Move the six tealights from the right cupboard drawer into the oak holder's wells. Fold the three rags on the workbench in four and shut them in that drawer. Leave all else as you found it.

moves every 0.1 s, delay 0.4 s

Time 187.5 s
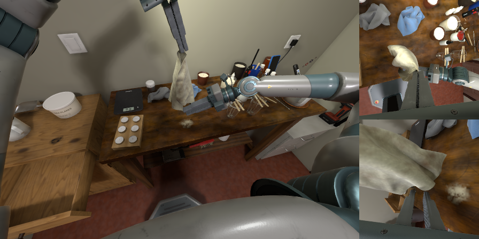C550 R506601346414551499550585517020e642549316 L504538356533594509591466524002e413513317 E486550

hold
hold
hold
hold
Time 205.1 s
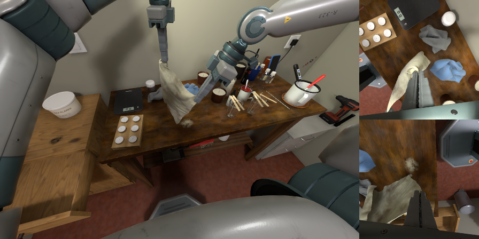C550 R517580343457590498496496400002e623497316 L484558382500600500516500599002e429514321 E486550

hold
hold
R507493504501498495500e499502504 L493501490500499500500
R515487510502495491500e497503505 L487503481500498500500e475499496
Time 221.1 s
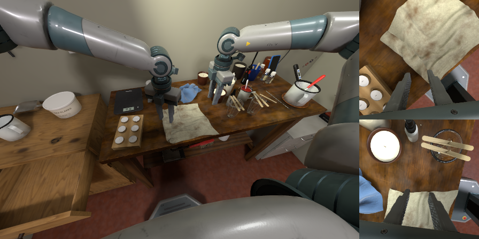C550 R542603369500600500525500403045e618521333 L485608341500600499592500461040e411508314 E486550

L499495507501524500500
L498495507500523500500
L499495507500523499500
L498495507500523500500e499506502
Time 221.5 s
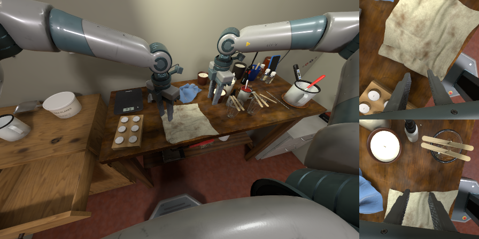C550 R542604369500600500525500403045e618521333 L484607344500600499577499437040e409511315 E486550

L499495507500524500500e500505502
L499494507500524500503e501505502
L499495506500523500500
L499496504501516500500
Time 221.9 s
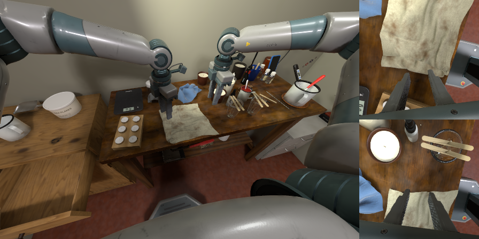C550 R542604369500600500525500403045e618521333 L484605346500600499557499418043e409514316 E486550

hold
hold
hold
hold
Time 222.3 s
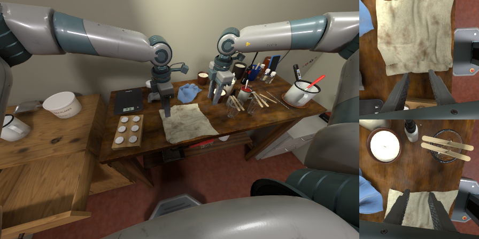C550 R542604369500600500525500403045e618521333 L484604349500600499532499405046e409515316 E486550

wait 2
R495512494500498500500 L504512502500500499521
R489524489500496499500e491506509 L510524505500499499540
R485535486500495499500e487510513 L514535508500499500540
R484537486500495500500e484512514 L515536510500499500534
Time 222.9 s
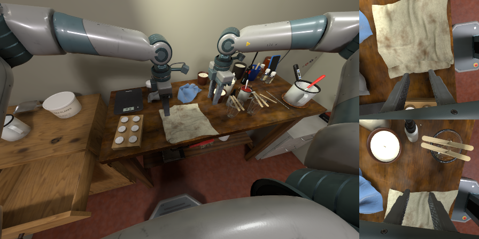C550 R542603369500600500525500403045e618521333 L484603350500600500525500403046e408515316 E486550

R485537486500495500500 L514537509500499500500
R486535486500495500500 L513536507
R489533489 L509534505501499500500e513522508
R493529492 L506530503
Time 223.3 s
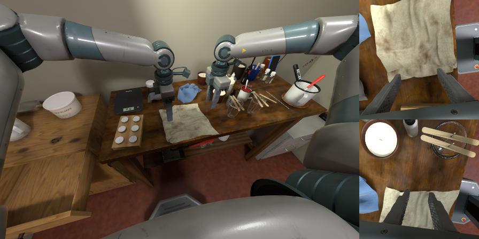C550 R540610367500600500528500404045e616522335 L487610352500600499526499403086e411520319 E486550

R496522496 L502522501
R498516497 L501516499
R499510499 L500509499
R500507498 L500506498
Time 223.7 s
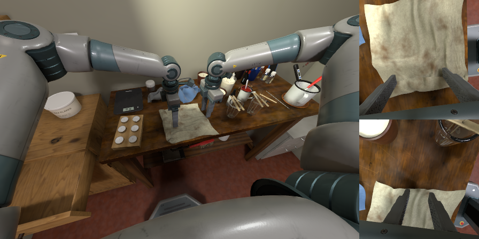C550 R535622362501600500533500406045e612527339 L491622354500600499527499404110e417528322 E486550

hold
L499501499
hold
hold
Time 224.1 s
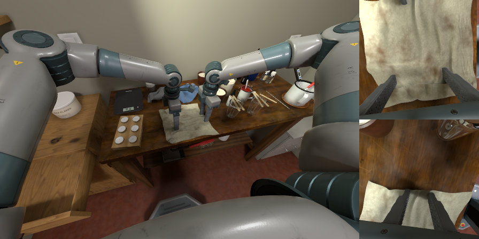C550 R534629361501600500534500406045e611531341 L492629355500600500527500404110e419532323 E486550

L492500497
L484500495
L478500493
L476500492
L475500492e479498494
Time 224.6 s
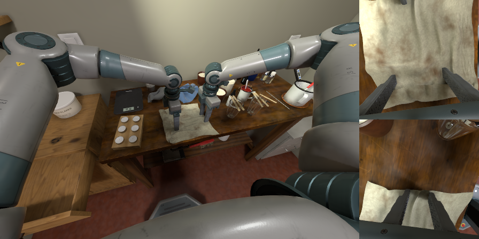C550 R534630362500600500533500406045e611531341 L492630355500600500527500404110e419532324 E486550

R500502499 L475500492e479496493
L475500492
L475500492
L476500492
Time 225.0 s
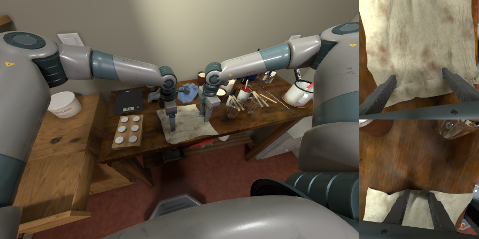C550 R534630362500600500534500406045e611531341 L487629354500600500527500404110e413532322 E486550

L475500493
L476500493
L475500493
L476499492
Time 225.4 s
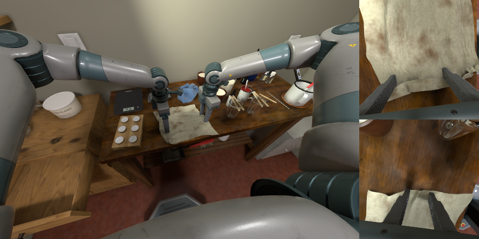C550 R534630362500600500534500406045e611531341 L479630351500600500527500404110e406530320 E486550

L477498492e482496491
L480493493
L484488494500500500490
L490483495500500500490
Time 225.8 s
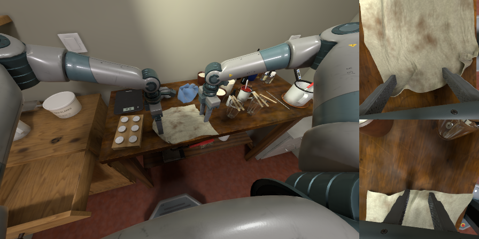C550 R534630362500600500534500406045e611531341 L472630349500600500527500404110e399530317 E486550

L496481496500500500477
L501479497
L504479497500500500462
L506478497
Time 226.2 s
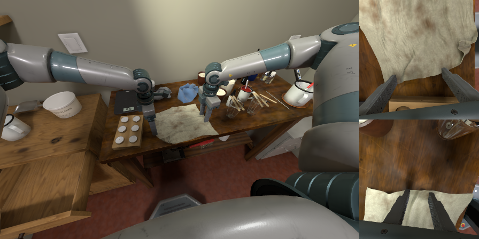C550 R535630362501600500534500406045e611531341 L465628347500600500527500404099e393528314 E486550

L506479497
L505485498
L502492498
hold
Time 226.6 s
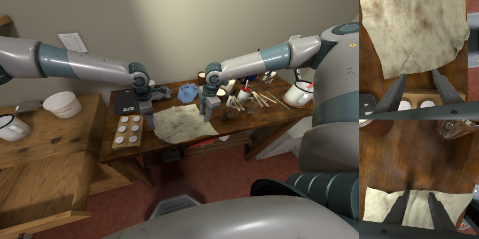C550 R535630362501600500534500406045e611531341 L464622346500600500527500404060e392524312 E486550

hold
hold
hold
hold
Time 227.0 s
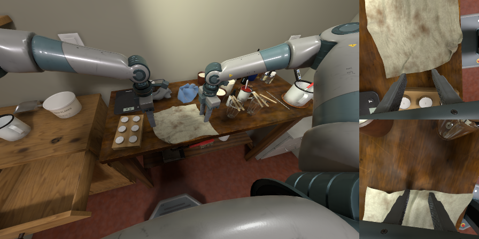C550 R535630362500600500534500406045e611531341 L466616346500600500527500404060e393521312 E486550

L500500500
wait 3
L509500497500493500492e509498504
L518500495500486500485e517496507
L526501493500480500500e524495510
L528501492500479500492e525496510
L529502491500479500500e526497510
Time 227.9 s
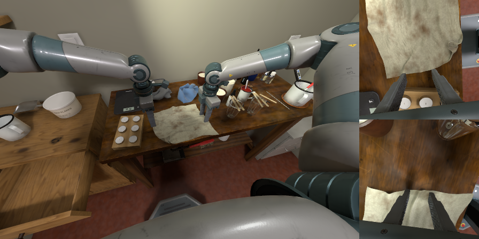C550 R535630362501600500534500406045e611531341 L466616346500600500527500404060e393521312 E486550

L528502491500479500492e526496509
L528502491500478500500
L528501492500478500493
L528501492500478500500
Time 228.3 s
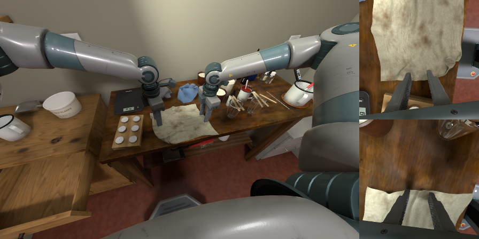C550 R534630362500600500534500406045e611531341 L475617344500600500547500412037e399519314 E486550

L529501493500479499492
L529501492500479499500
L527501492500480500500
L518501494500486500500
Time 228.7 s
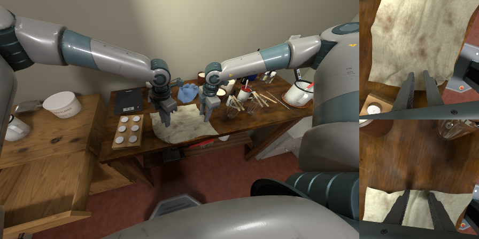C550 R535630362500600500534500406045e611531341 L484618341500600500568500427022e408518317 E486550

hold
hold
hold
hold
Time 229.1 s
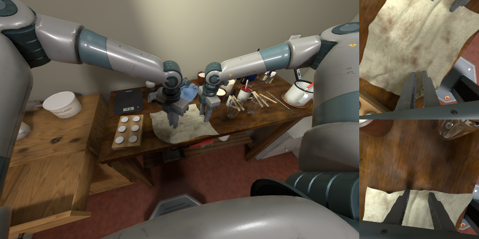C550 R534630362500600500534500406045e611531341 L494618339500600500584500445014e417517320 E486550

L500499499
L500504498
L498513496
L497522494e502511504
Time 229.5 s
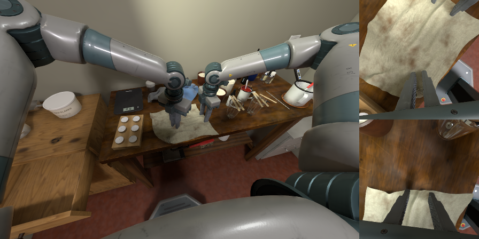C550 R534630362501600500534500406045e611531341 L495618339500600500586500449014e420517320 E486550

L496525493
L496522491
L495517490
L493511489
L491507486
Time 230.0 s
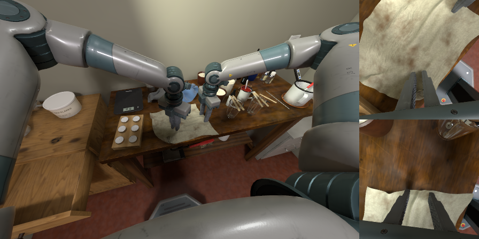C550 R534630362500600500534500406045e611531341 L495622338500600500586500449014e420519321 E486550

L489503483
L488501481
L486499480
L486499480
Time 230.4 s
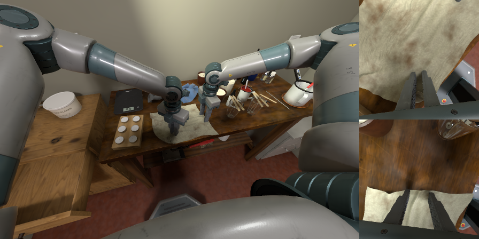C550 R534630362500600500534500406045e611531341 L493629335500600500586500448014e419521322 E486550

L486500480
L486500480e490496496
L486500480e490493495
L486500479e490494495
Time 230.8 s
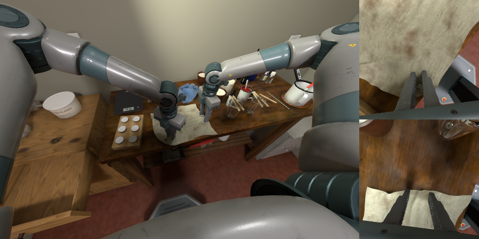C550 R534630362500600500534500406045e611531341 L489630329500600500586500448014e416521321 E486550

L486499479e489495495
L486497480e488496495
L487494483
L488489488
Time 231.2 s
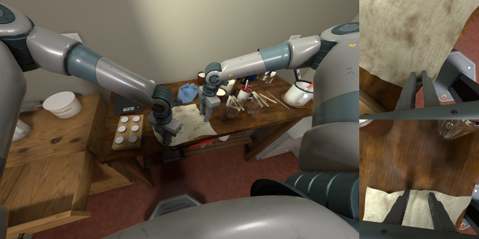C550 R534630362500600500533500406045e611531341 L485630322500600500586500448014e412519319 E486550

L489485495500502500505
L490483504500507500500
L490482513500511500506
L490482518500513500500
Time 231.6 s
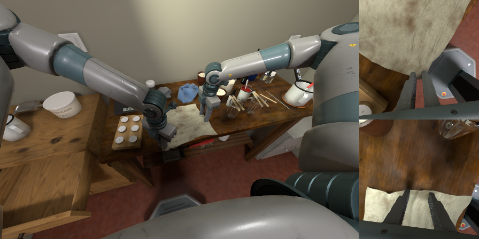C550 R534630362501600500534500406045e611531341 L480628316500600500586500448014e409516317 E486550

L490482521500514500505
L490484522500514500500
L491486523500516500504
L492490523500518500500
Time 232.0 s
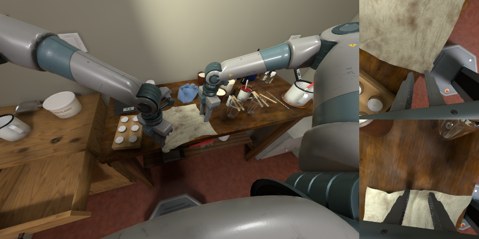C550 R534630362500600500534500406045e611531342 L477623318500600500581500442025e404513314 E486550

L493493522500521500503
L493496522501522500500e496505500
L494497522501522500504e497506501
L494498523501522500500
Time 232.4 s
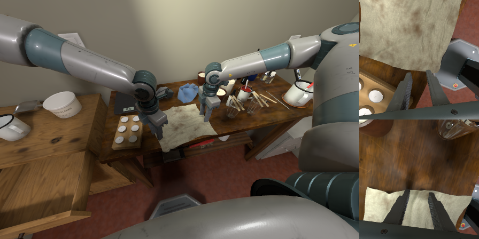C550 R535630362501600500534500406045e611531342 L474618326501600500570499428034e400512312 E486550

L494498523500522500504
L494498523500522500500
L494498518501519500500
L496498511
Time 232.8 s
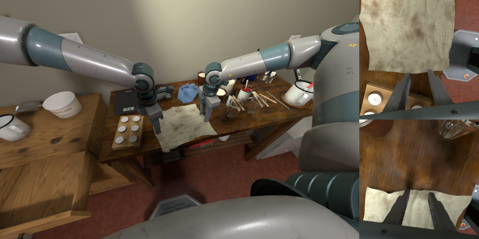C550 R535630362501600500534500406045e611531341 L472616334500600500550500413041e398514312 E486550

L498499504
hold
hold
L500511498500496501500
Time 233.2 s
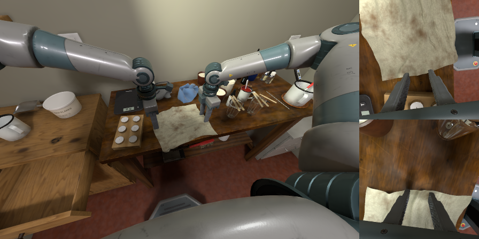C550 R535630362501600500534500406045e611531341 L470616341500600500527500404045e396517312 E486550

L500523496500492501500
L500531495500490501500e506516508
L500531496500489500500e505515507
L500524497
L500518498
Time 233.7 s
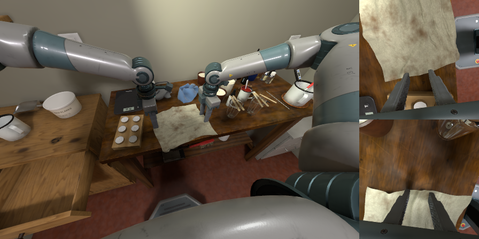C550 R535630362501600500534500406045e611531341 L470617342500600500526500403045e396518313 E486550

L500511498
L499508498
hold
hold
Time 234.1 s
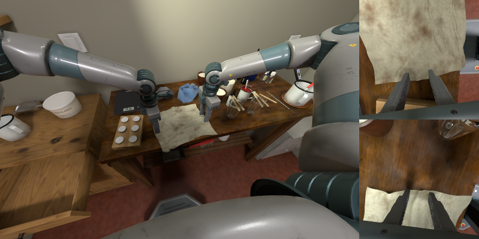C550 R535630362500600500534500406045e611531341 L470627341499600500537500407045e398523315 E486550

hold
R500502499500500500493 L499502499500500500492
hold
R500501499
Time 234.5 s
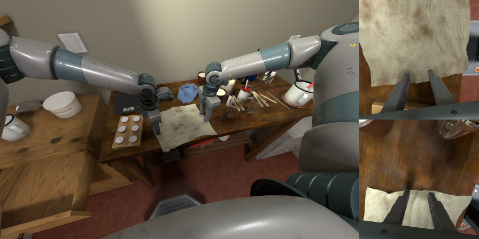C550 R535630362500600500534500406045e611531342 L470630341500600500538500407045e398524316 E486550

hold
R500501499500500500494 L499502499500500500494
L499501499
hold
hold
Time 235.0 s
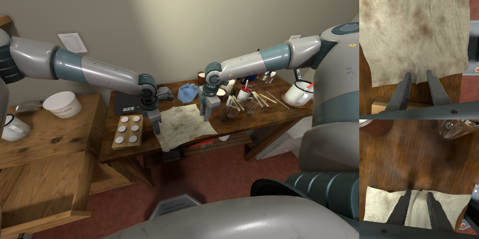C550 R535630362500600500534500406038e611531342 L470630341500600500538500407037e398524316 E486550

R500501499500500500493 L499501499500500500494
hold
R499500499
hold
R500500499500500500494 L499500499500500500493
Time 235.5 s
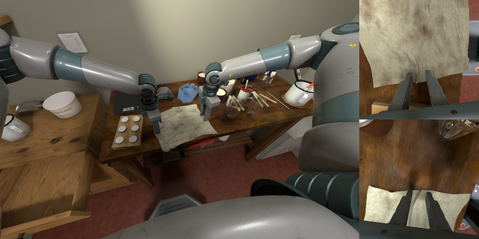C550 R535630362500600500534500406032e611531341 L470629341500600500538500407031e398524316 E486550

hold
hold
hold
R500500499500500500494 L499500499500500500494
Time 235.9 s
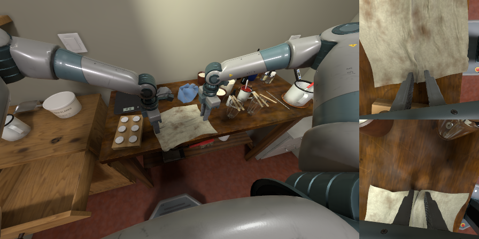C550 R534630362500600500534500406019e611531341 L470629341499600500538500407018e398524316 E486550

R499499499
hold
hold
R500499499500500500493 L500500498500500500494
R500499499500500500493 L500500498500500500494
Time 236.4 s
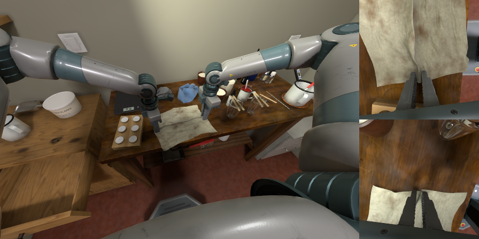C550 R535630362500600500534500406013e611531341 L470629340499600500538500407013e399524316 E486550

R500499499500500500495 L499500498
hold
hold
hold
hold
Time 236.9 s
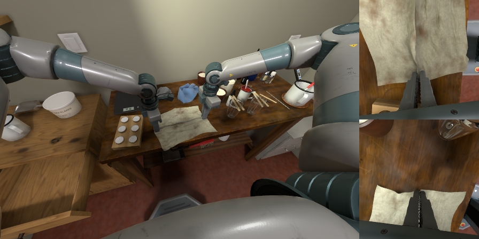C550 R535629362500600500534500406003e611531341 L470629340499600500538500407006e399524315 E486550

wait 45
R500493496 L499494499
R501487494 L499487500
R502481492 L499482501
R502479492 L500479501500500500495
R502479492e504488495 L500479500
R502478493 L500478500
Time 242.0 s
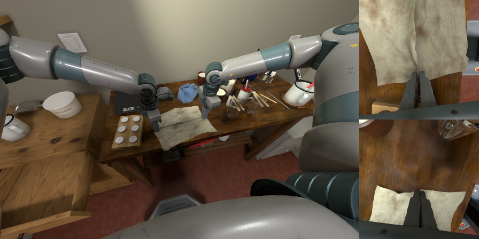C550 R535629362500600500534500406002e611531341 L470629340499600500538500407005e398524315 E486550

R502476492500501499500 L500476498500501500500
R502473492500502499500 L501474496500503500500e499484494
R502471492500503500500 L502471494500504500500
R502470492500503500500 L502470493500505500500
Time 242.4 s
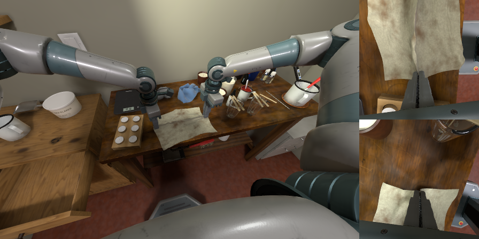C550 R535623359500600500534500406002e613528339 L470623341499600500538500407002e398521314 E486550

R503470492500503500500 L502470492500505500500
R502470492500503500500 L502470492500505500500
R503470492500503500500e503485492 L502470492500505500500
R502470492500503500500 L502470492500505500500
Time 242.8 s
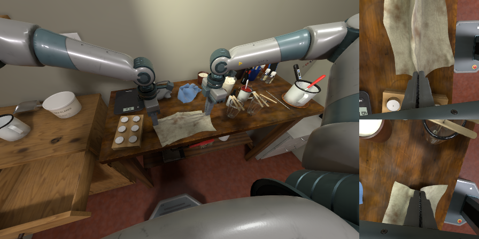C550 R536615357500600500532500405002e615524336 L471615340499600500535500407002e398515312 E486550

R503469492500503499500 L503470492500504500500
R502471492500503499500 L502471492500504500500e500485493
R501479495 L501479494e500490495
R500489497500501500500 Le500495497
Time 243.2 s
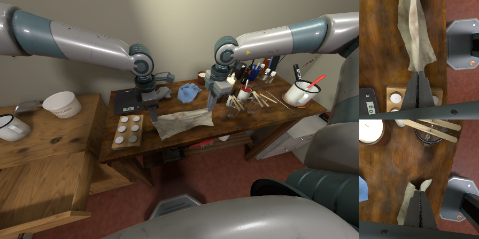C550 R537605355500600500529500404002e618519333 L472605338499600500530500405002e397510309 E486550

hold
hold
hold
L500499498500501500500
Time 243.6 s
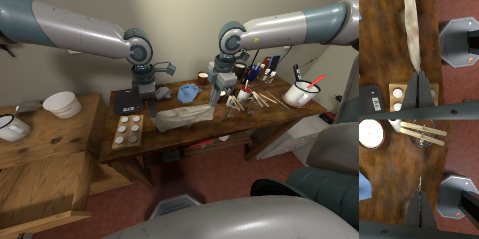C550 R538596353501600500526500403002e619515331 L473596336499600500526500403002e397505307 E486550

hold
hold
hold
hold
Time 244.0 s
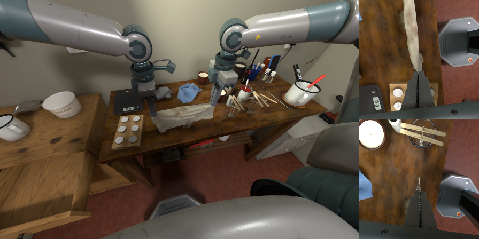C550 R538595353500600500525500403002e619515330 L473595336499600500525500403002e397504306 E486550

hold
hold
L499499499
hold
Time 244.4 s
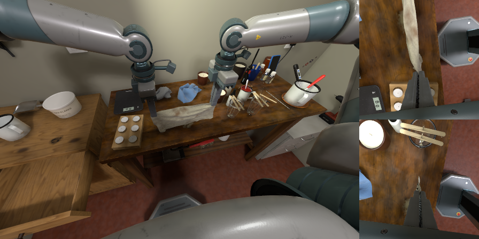C550 R538595353500600500525500403002e619515330 L473594336499600500525500403002e397504307 E486550

hold
hold
hold
hold
